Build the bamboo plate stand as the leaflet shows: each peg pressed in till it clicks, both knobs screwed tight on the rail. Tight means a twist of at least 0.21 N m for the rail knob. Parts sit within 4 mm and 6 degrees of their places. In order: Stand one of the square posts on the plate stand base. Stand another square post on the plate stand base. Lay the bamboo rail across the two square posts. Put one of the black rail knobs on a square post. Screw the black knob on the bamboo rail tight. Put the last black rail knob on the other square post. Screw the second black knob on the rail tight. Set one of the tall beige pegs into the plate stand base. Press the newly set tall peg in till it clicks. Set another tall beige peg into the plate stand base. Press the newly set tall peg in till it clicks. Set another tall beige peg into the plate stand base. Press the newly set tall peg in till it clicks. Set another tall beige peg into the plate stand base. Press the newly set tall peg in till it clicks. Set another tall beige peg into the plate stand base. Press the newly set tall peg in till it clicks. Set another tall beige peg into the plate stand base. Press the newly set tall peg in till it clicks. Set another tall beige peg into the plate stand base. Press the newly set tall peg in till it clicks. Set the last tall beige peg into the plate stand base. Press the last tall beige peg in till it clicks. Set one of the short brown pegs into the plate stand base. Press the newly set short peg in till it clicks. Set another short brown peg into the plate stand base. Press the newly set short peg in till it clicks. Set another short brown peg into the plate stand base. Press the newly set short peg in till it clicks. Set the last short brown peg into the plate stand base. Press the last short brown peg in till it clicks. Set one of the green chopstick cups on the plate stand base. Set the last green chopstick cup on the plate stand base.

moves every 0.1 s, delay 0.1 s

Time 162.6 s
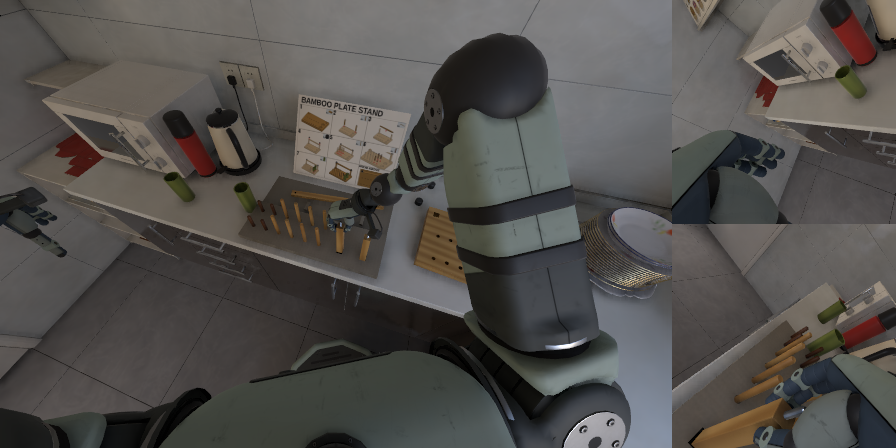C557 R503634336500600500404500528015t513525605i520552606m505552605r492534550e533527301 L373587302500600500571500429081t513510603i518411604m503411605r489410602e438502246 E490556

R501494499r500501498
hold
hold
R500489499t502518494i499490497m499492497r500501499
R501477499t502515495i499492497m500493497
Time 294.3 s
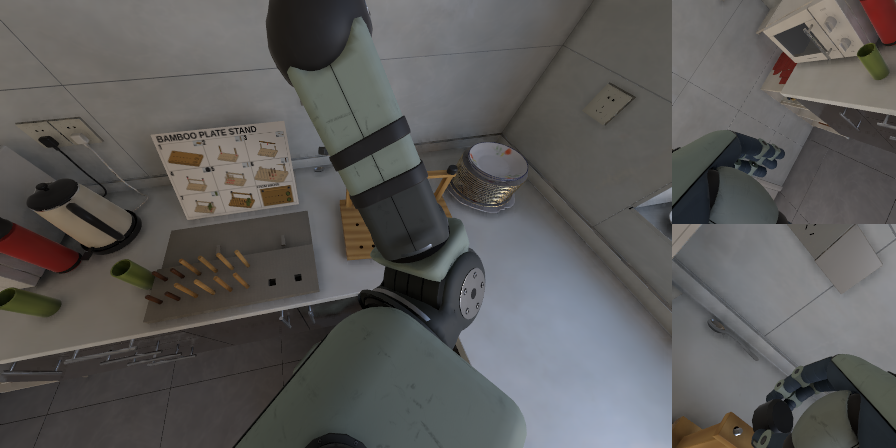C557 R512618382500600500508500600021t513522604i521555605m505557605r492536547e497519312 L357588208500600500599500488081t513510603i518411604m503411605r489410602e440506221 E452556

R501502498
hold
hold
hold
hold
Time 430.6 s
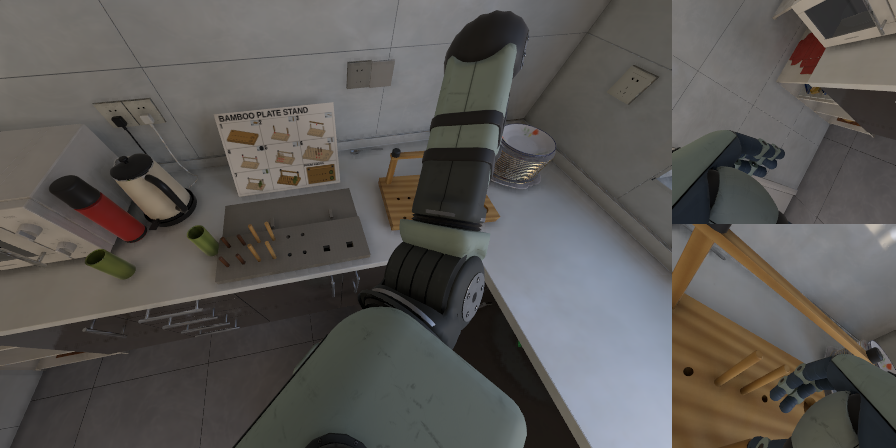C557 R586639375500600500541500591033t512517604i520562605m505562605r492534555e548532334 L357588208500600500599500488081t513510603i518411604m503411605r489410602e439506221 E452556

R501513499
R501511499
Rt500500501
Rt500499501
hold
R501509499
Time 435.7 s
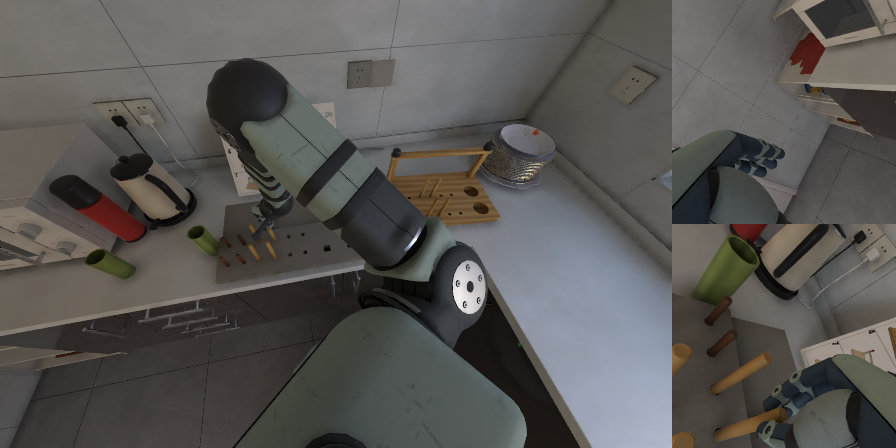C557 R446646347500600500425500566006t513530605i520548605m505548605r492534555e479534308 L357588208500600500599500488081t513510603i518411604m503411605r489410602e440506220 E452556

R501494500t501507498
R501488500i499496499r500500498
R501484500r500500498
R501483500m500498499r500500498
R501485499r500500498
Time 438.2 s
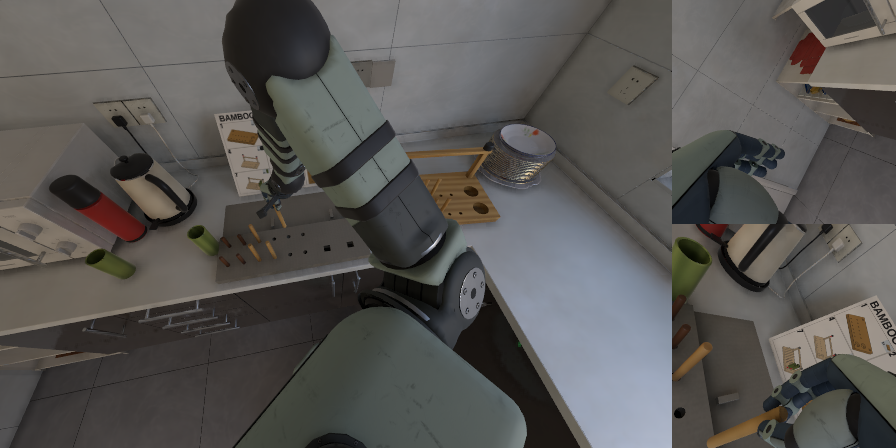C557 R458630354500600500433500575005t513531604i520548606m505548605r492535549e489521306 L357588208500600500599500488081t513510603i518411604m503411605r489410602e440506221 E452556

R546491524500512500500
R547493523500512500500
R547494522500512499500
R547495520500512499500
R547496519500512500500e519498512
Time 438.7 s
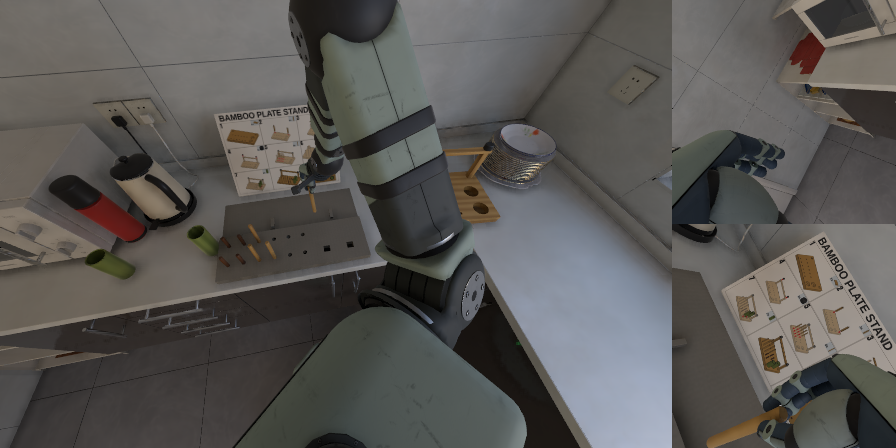C557 R483626367501600500452500588005t513531604i520548606m505548605r492535549e502517312 L357588208500600500599500488081t513510603i518411604m503411605r489410602e440506220 E452556

R548496519500512500500e520499511
R549496519501512500500
R549497517501512500500
R549497516500512500500
R550498516500512500500
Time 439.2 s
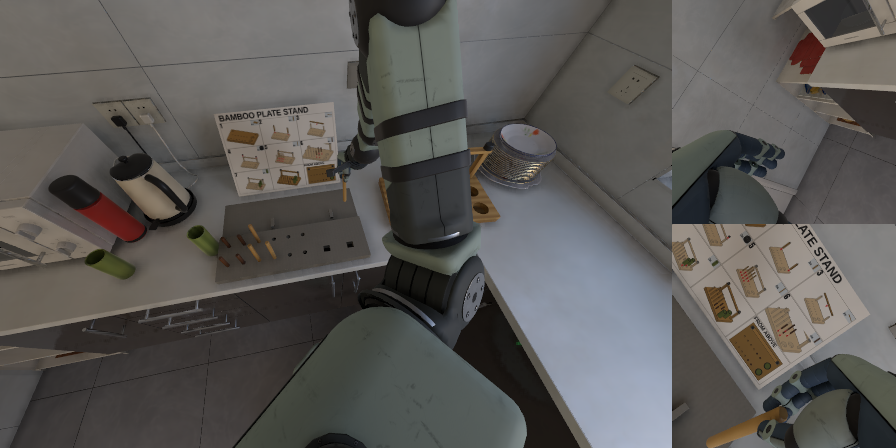C557 R510624377500600500473500596005t513531604i520548606m505548605r492535549e515516318 L357588208500600500599500488081t513510603i518411604m503411605r489410602e440506220 E452556

R550499515500512499500
R550500513500512499500
R550500512501512500500
R551500512501512500500
R550501510500512500500
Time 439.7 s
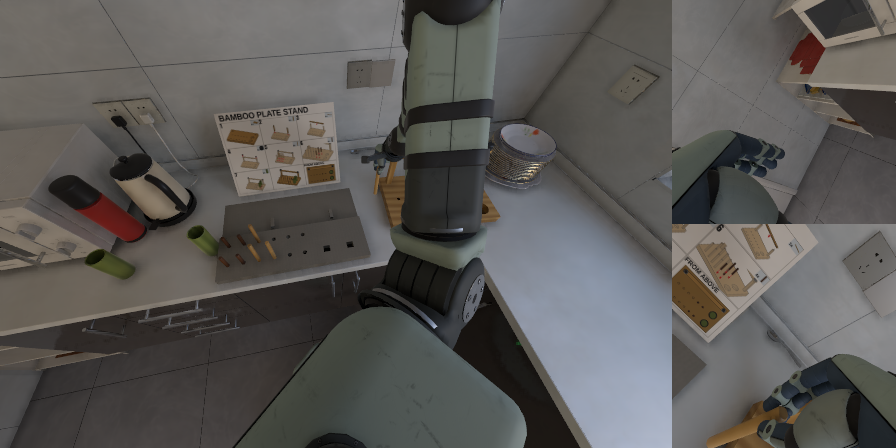C557 R537625385500600500496500600005t513531604i520548606m505548605r492535549e528517324 L357588208500600500599500488081t513510603i518411604m503411605r489410602e440506220 E452556

R550503509500513500500
R551505509501513500500
R548506507501511499500
R541508505500510499500
R532509503500508500500
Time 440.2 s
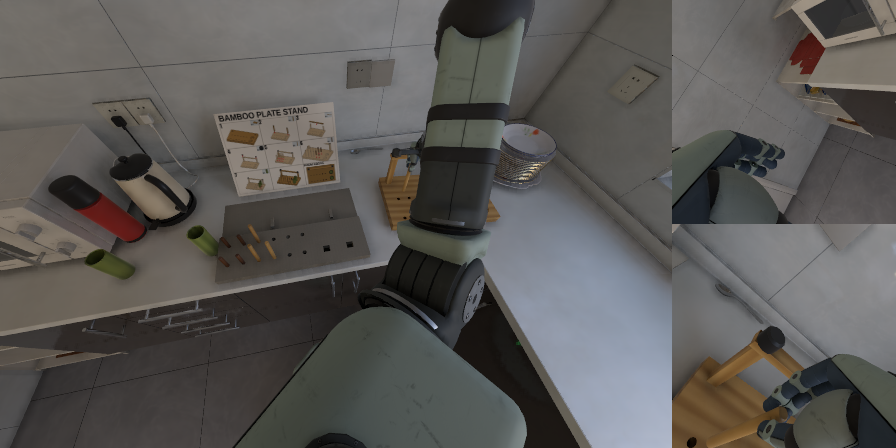C557 R564628390500600500518500598005t513531604i520548606m505548605r492535549e539523328 L357588208500600500599500488081t513510603i518411604m503411605r489410602e439506220 E452556

R520510501500505500500
R510508500
hold
R500500498501500500500
R500499498
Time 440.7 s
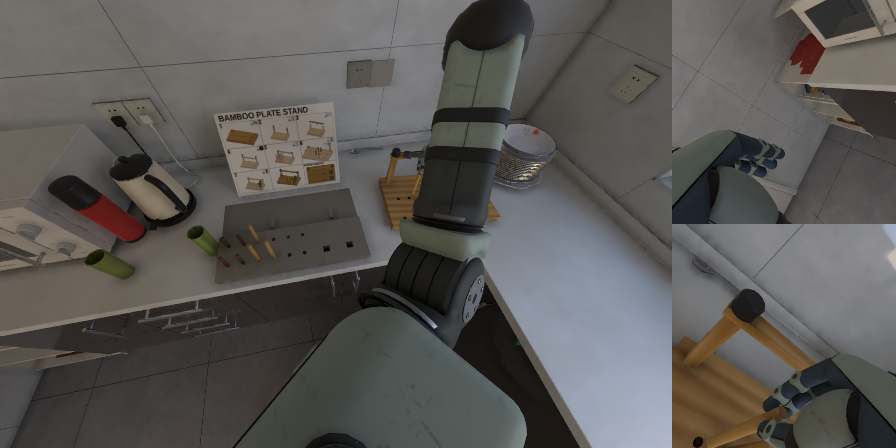C557 R571632391500600499524500597005t513531604i520548606m505548605r492535549e544527331 L357588208500600500599500488081t513510603i518411604m503411605r489410602e439506220 E452556

hold
hold
hold
R499499498
hold
R499498498
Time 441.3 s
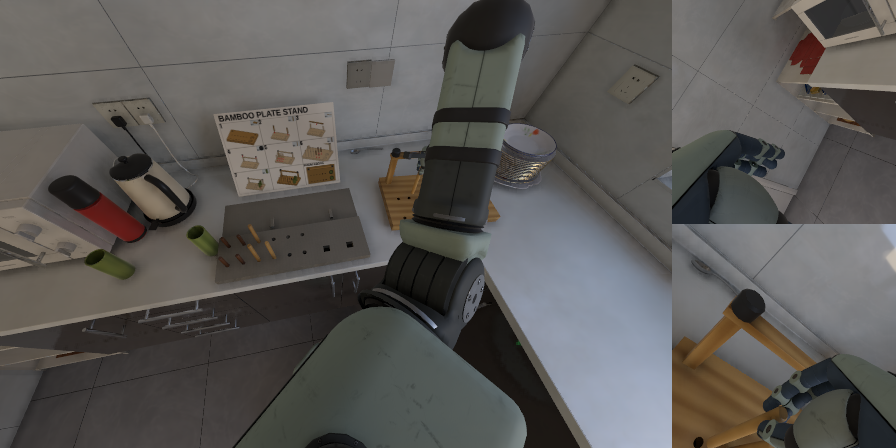C557 R571632391500600500525500597005t513531604i520548606m505548605r492535549e545527331 L357588208500600500599500488081t513510603i518411604m503411605r489410602e439506220 E452556

hold
hold
R499504500
R499509501
R499510501
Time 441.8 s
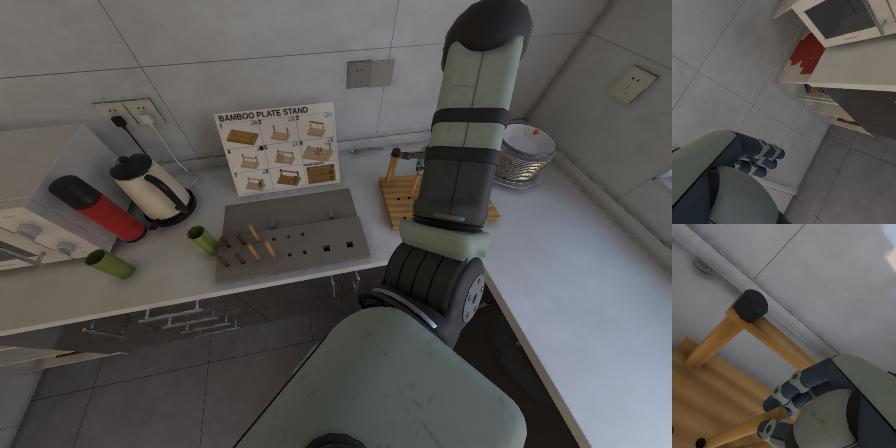C557 R571633391500600500525500597005t513531604i520548606m505548605r492535549e545528332 L357588208500600500599500488081t513510603i518411604m503411605r489410602e439506220 E452556

R499508501
R500507499
R500506498
hold
R500500499
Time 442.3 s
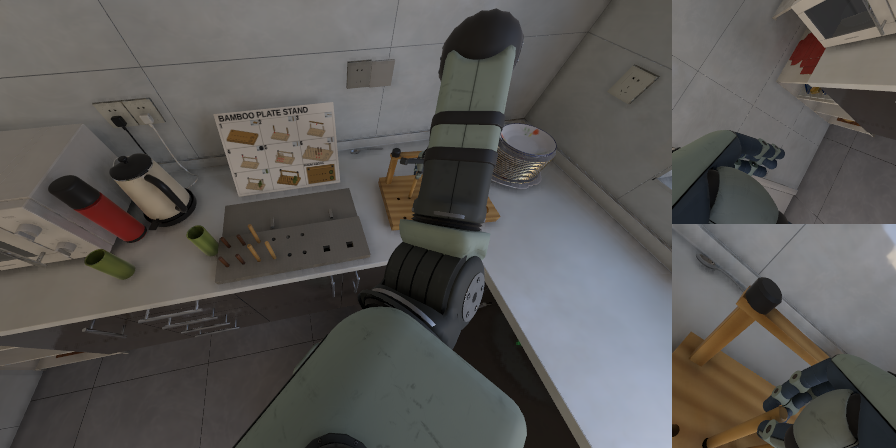C557 R571638391500600500525500597005t513531604i520548606m505548605r492535549e546531334 L357588208500600500599500488081t513510603i518411604m503411605r489410602e439506220 E452556

hold
hold
R500501499
R500502499
R501503498
R501503498
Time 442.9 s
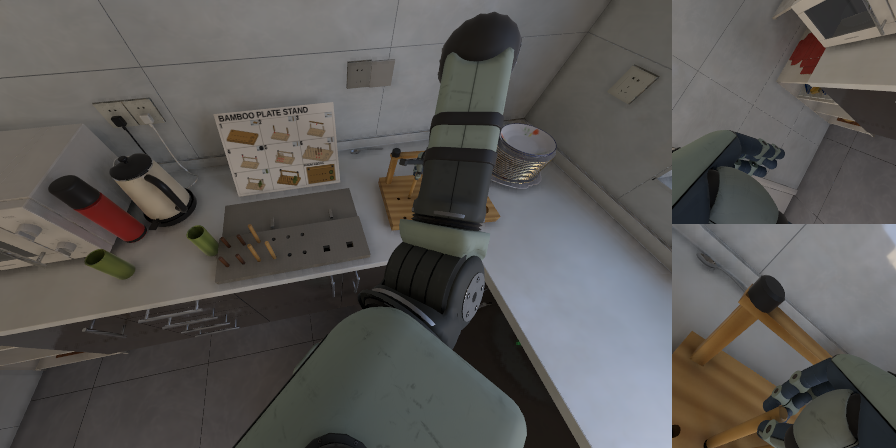C557 R571639392500600500525500597005t513531604i520548606m505548605r492535549e546532335 L357588208500600500599500488081t513510603i518411604m503411605r489410602e439506220 E452556

R500503498
R500503498
R500503496
R500503494
R501502495
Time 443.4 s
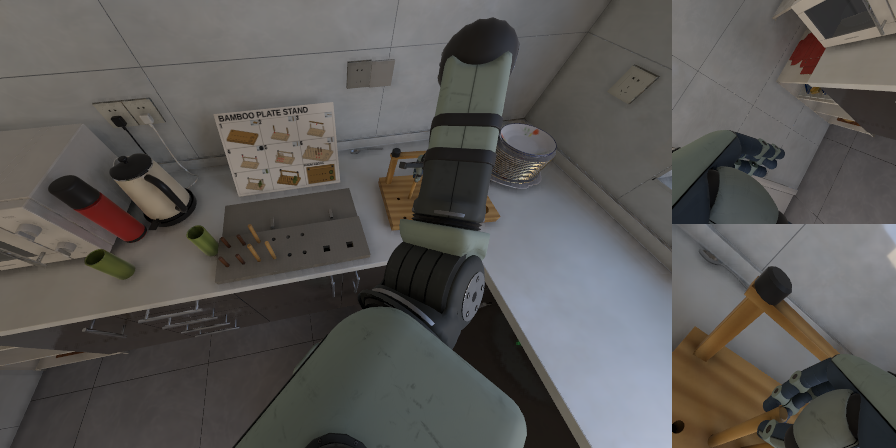C557 R571641391500600500525500597005t513531604i520548606m505548605r492535549e547533335 L357588208500600500599500488081t513510603i518411604m503411605r489410602e439506220 E452556

R501500497
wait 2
R500500499
R500501499t501504499i499497499m500499499
Rt500501500i500499500m500499500
Rt500499500i500501500m500501500
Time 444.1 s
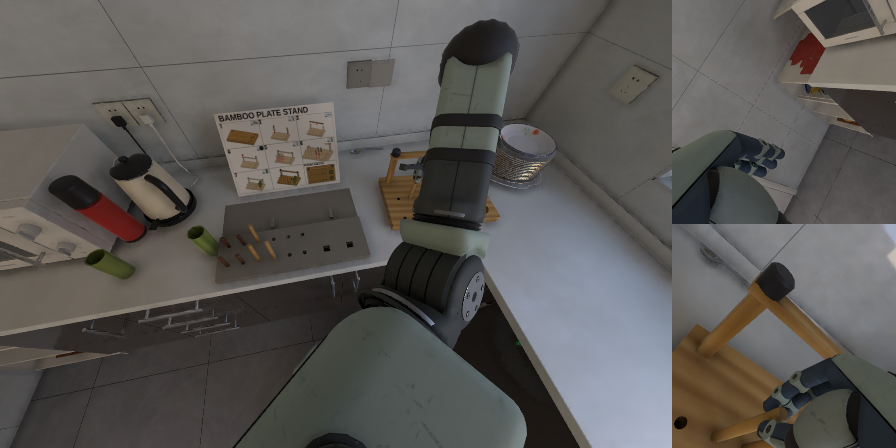C557 R571642390500600500525500597005t513531604i520548606m505547605r492535549e547534336 L357588208500600500599500488081t513510603i518411604m503411605r489410602e439506220 E452556

hold
Rt500499500i500501500m500501500
Rt500499500i500501500m500502500
Rt500497500i500503500m500504500
Rt500494500i500507500m500507500r500499502
Rt500491500i500509500m500509500r500499504
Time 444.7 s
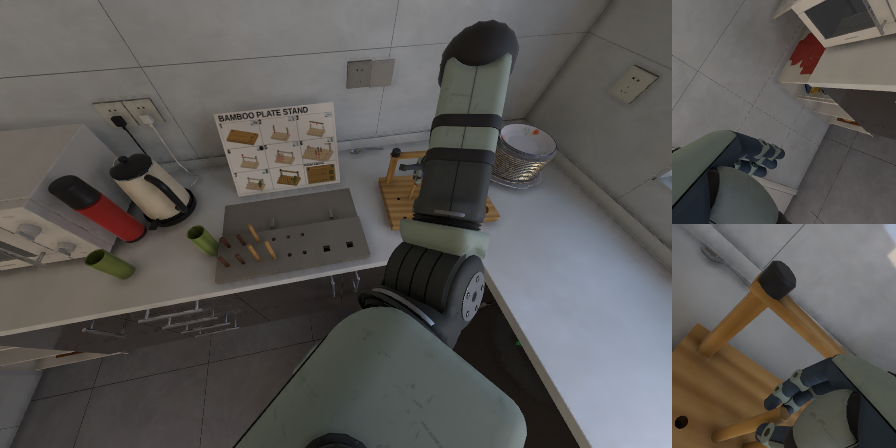C557 R571642390500600500525500597012t512527605i520551606m505551605r492535549e547534336 L357588208500600500599500488081t513510603i518411604m503411605r489410602e439506220 E452556

Rt500490500i500510500m500510500r500499505
Rt500493500r500500504
Ri500503500
hold
Rr500500501
hold
R500498498
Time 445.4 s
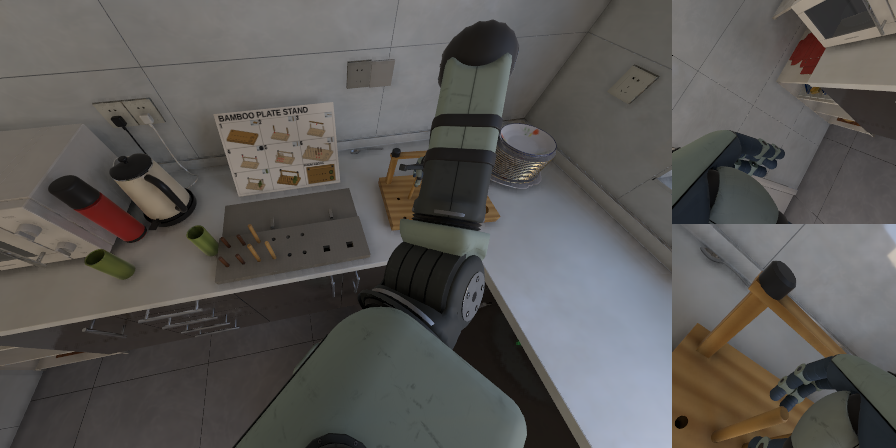C557 R571642390500600500525500597033t512517605i520562606m505562605r492534555e547534336 L357588208500600500599500488081t513510603i518411604m503411605r489410602e439506220 E452556

R500497498
R500492499
R500487500
R501481503
R503479507
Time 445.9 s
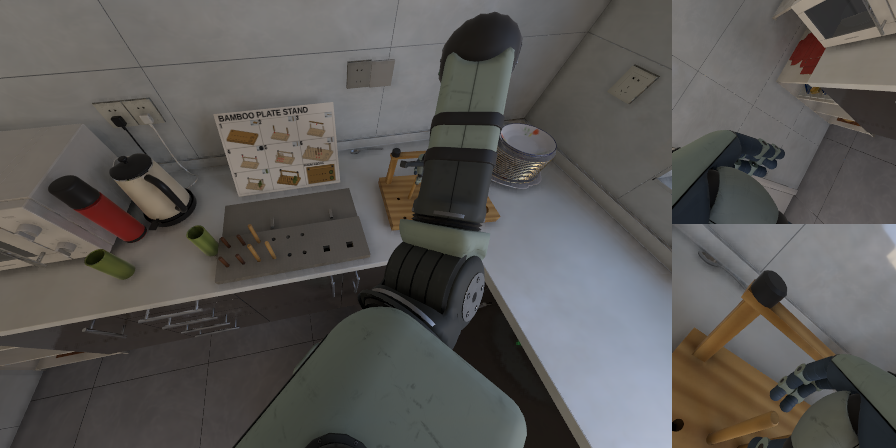C557 R571639390500600500525500597033t512516605i520562606m505562605r492534555e546532335 L357588208500600500599500488081t513510603i518411604m503411605r489410602e439506220 E452556

R504484512
R504492514
R502498509
R501499502
hold
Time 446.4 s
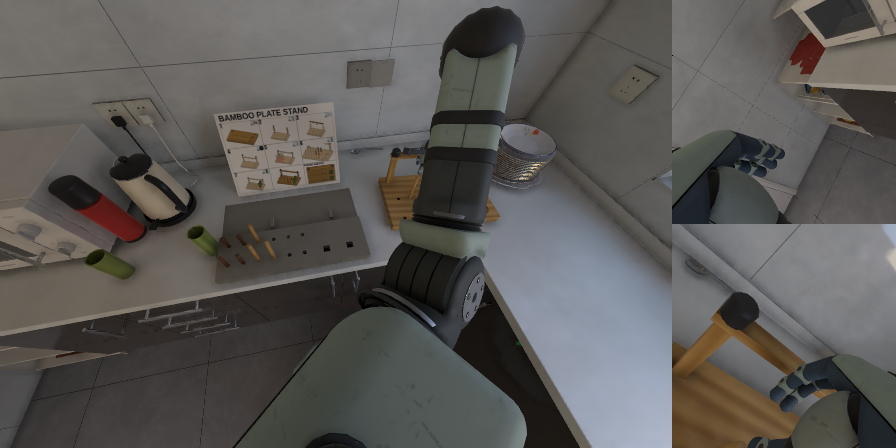C557 R572633396500600500525500597033t512516605i520562606m505562605r492534555e545531334 L357588208500600500599500488081t513510603i518411604m503411605r489410602e439506220 E452556

hold
hold
hold
R500506499
R500512499
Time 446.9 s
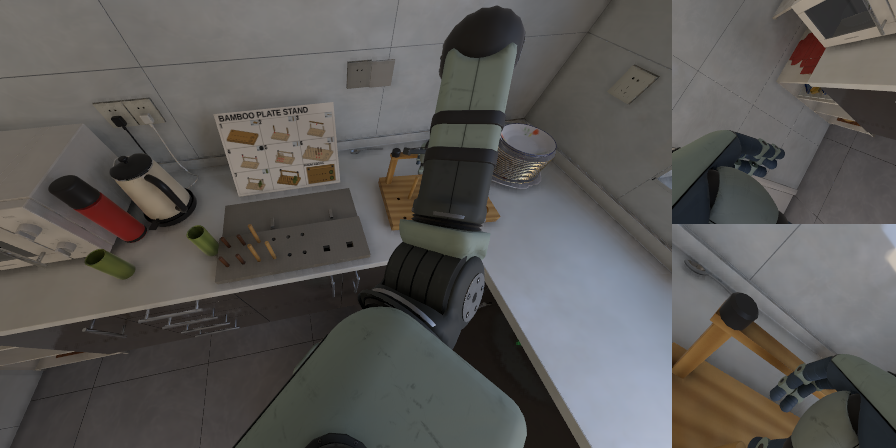C557 R572633396500600500525500597033t512516605i520562606m505562605r492534555e545530334 L357588208500600500599500488081t513510603i518411604m503411605r489410602e439506220 E452556

R500513499
R500510498
R500510497
R500511498
R500513498
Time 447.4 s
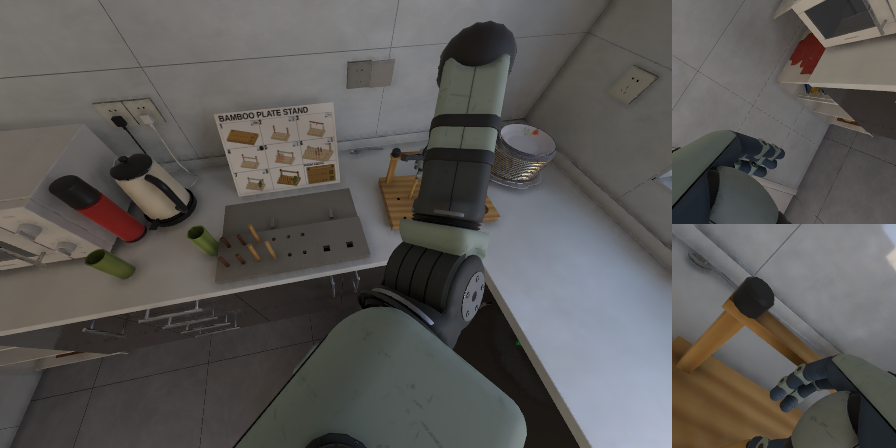C557 R572639397500600500524500597033t512517604i520562606m505562605r492534555e547534336 L357588208500600500599500488081t513510603i518411604m503411605r489410602e439506221 E452556

R501514498
R501510499
R501510497
hold
R502510498
R502508498
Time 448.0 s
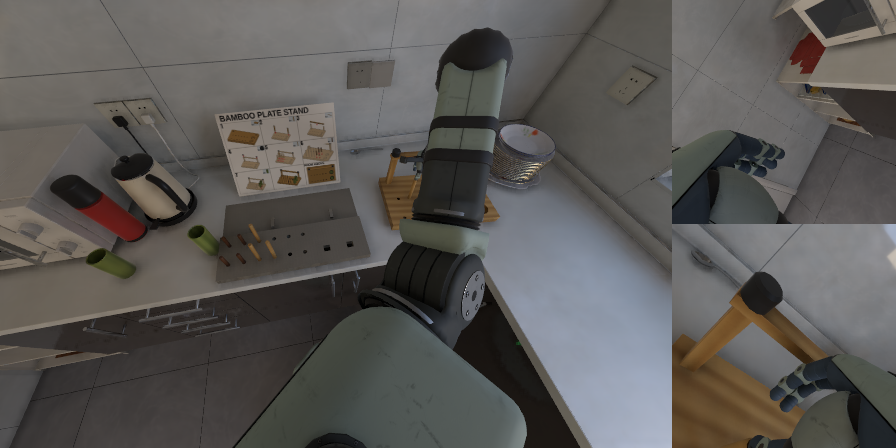C556 R572641397500600500524500597032t513517604i520562606m505562605r492534555e548536338 L357588209500600500599500488081t513510603i518411604m503411605r489410602e440506222 E452556

R502500498
R502489498t500498501
R501475500
R498465498t500501500i500498499m500499500
R488466496501498500500t500505499i500497499
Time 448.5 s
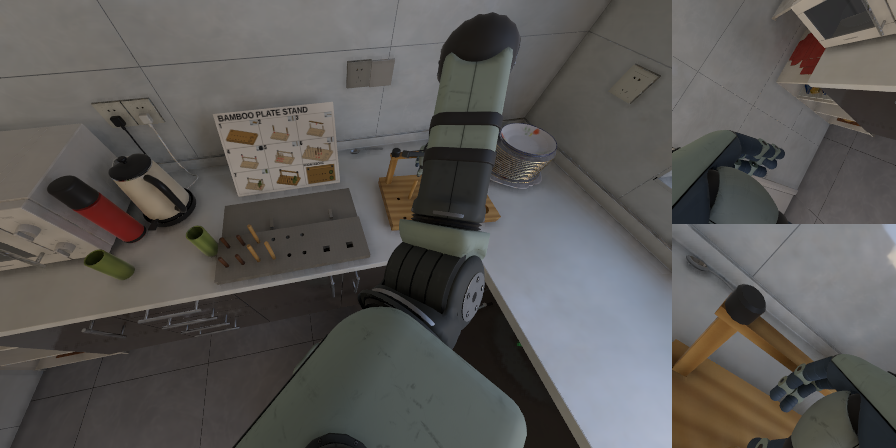C557 R572634396500600500525500597034t512516605i520562606m505562605r492534555e545532334 L357587208500600500599500488081t513510603i518411604m503411605r489410602e439506220 E452556

R477471496500495500500t500502500i500499500
R463479496500491500500m500499500
R453485496500488500500
R449490493500488500500
R448493490500488500500
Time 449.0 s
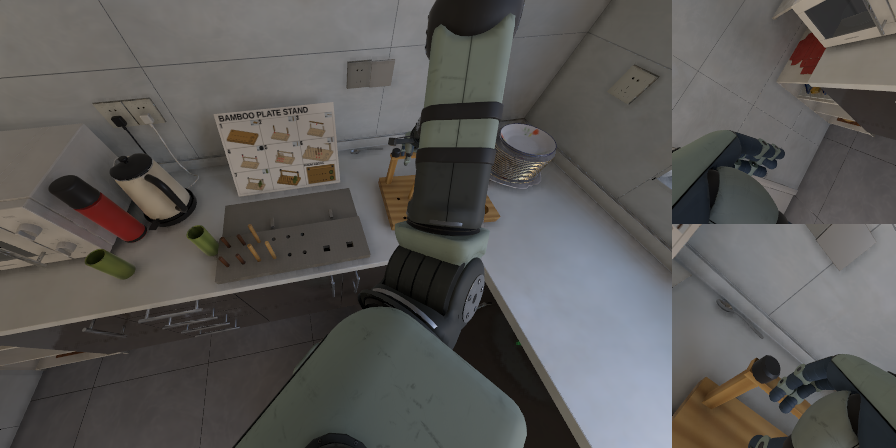C557 R554622395500600500510500599030t512518605i520561605m505561605r492534555e536522328 L357588208500600500599500488081t513510603i518411604m503411605r489410602e439506220 E452556

R448495487500487500500
R448497485499486500500
R449499483499487500500
R449500482500487501500
R450501480500487501500
